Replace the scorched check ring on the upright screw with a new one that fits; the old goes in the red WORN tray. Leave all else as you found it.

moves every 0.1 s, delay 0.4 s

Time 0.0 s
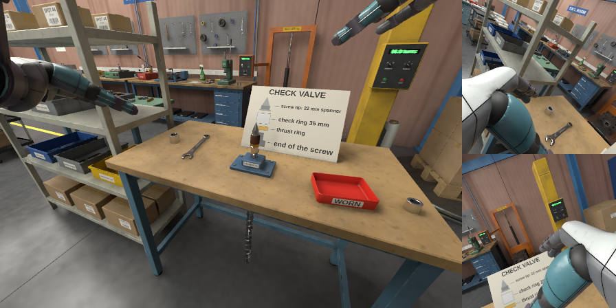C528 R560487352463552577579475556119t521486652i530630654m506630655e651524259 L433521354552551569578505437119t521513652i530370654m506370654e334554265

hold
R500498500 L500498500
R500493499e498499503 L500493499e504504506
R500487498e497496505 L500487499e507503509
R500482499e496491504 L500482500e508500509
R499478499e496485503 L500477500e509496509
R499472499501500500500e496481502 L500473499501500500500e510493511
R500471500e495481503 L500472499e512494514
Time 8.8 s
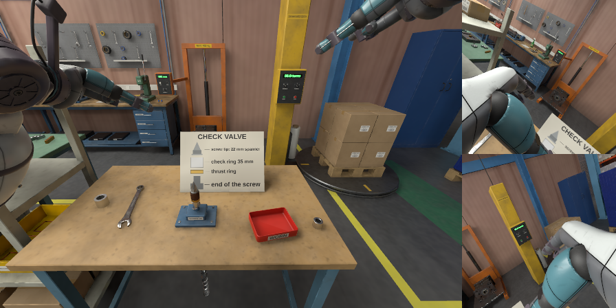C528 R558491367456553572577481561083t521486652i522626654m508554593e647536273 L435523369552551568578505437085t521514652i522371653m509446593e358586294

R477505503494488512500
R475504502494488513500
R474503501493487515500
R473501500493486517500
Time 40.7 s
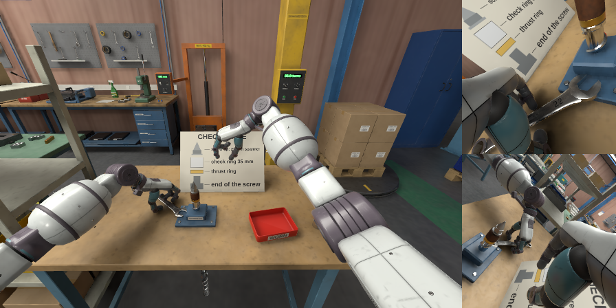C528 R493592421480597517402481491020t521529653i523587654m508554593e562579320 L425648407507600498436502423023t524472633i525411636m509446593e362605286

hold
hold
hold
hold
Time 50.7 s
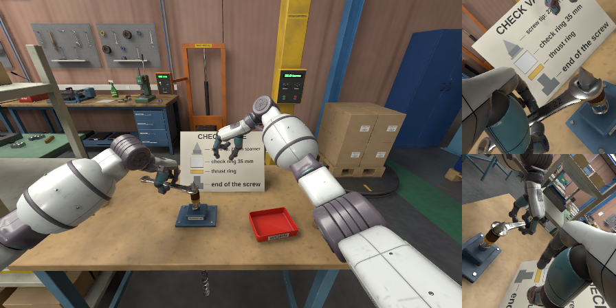C528 R493592421480597517402481491020t521529653i523587654m508554593e562579320 L436615397495600504474502404006t524460632i527422635m509445579e359597289

hold
L500499499
hold
hold
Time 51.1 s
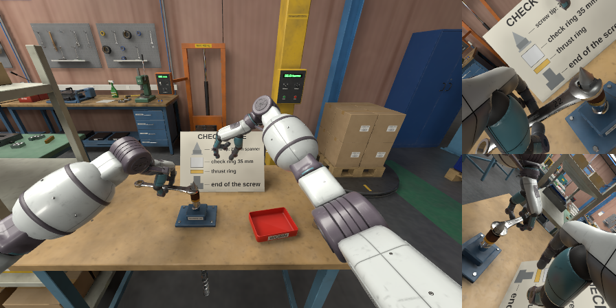C528 R493592421480597517402481491020t521529653i523587654m508554593e562579320 L435615394495600503485503401006t525460633i527423635m509445579e358598287

hold
L498499500
L496499500
L494499499
L494499499
L494500499
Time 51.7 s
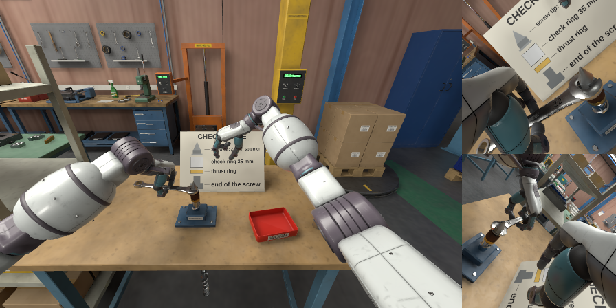C528 R493592421480597517402481491020t521529653i523587654m508554593e562579320 L435615394494600503486502401006t525460633i527423635m509445579e359598288

L493500499
L493500499e494494496
L494499499
L495499499500500499500
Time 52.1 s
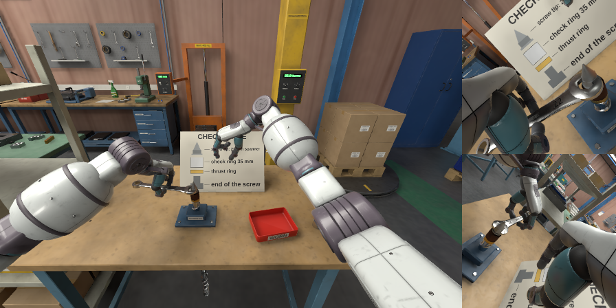C528 R493592421480597517402481491020t521529653i523587654m508554593e562579320 L433615393494600503486502401006t525460633i527423635m509445579e357597286

L495500499
hold
hold
hold
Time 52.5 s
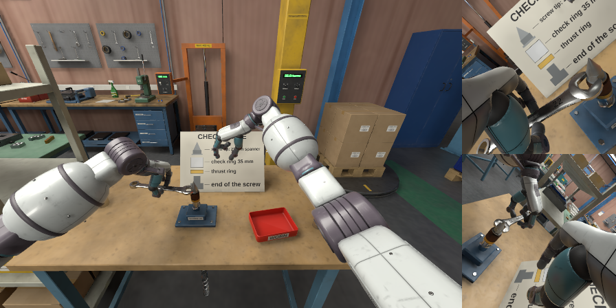C528 R493592421480597517402481491020t521529653i523587654m508554593e562579320 L431615393494600503486502401006t525460633i527423635m509445579e355596285

R499500498499504500500 L490497499
R497499496498508501500 L481497497
R495500494497513502500 L481497492500499500500
R493499493496516502500 L490500485500498500500
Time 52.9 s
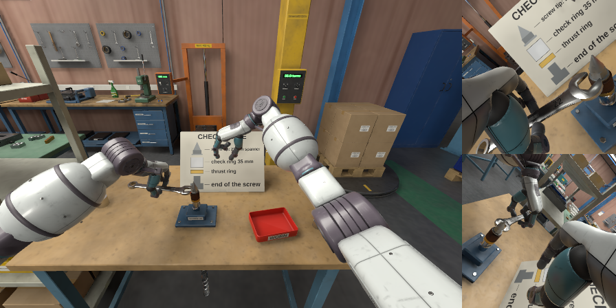C528 R493592421480597517402481491020t521529653i523587654m508554593e562579320 L429615393495600503486502401006t525460633i527423635m509445579e354595284

R492500492495518502500 L501508474500496500500
R493500492495519502500 L510517465500494500500
R493500492495519502500 L514525458500493500500
R493499492496519501500 L515526456500493500500
